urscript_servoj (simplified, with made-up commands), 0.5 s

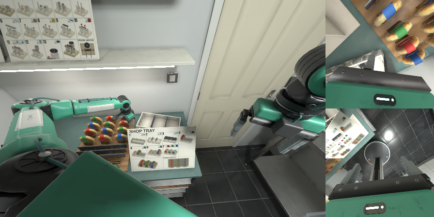R joints 108 41 -81 126 -66 98 -92, 403 -131 524, 0 0 -100, 0 -100 0, 110. L joints 52 73 -76 98 76 -69 8, 505 497 152, 1 0 -100, 31 95 0, 23. Torso joints 872. Base. Head 26 43. Camera 130 38 808, 66 32 -68, 44 -90 0
right: servoj([1.8891, 0.7138, -1.4147, 2.2033, -1.1581, 1.7129, -1.6022])
right: rq_move(0)
left: servoj([0.9109, 1.2805, -1.3196, 1.7094, 1.3191, -1.2054, 0.1328])
left: rq_move(202)
set_torso([0.872])
set_base([0.000, 0.000, 0.0000])
set_head([0.4551, 0.7497])

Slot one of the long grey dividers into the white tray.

right: servoj([1.8885, 0.7145, -1.4154, 2.2021, -1.1593, 1.7135, -1.6043])
left: servoj([0.7913, 1.5641, -1.3537, 1.8713, 1.3732, -1.0315, -0.3260])
left: rq_move(195)
set_head([0.4535, 0.7492])
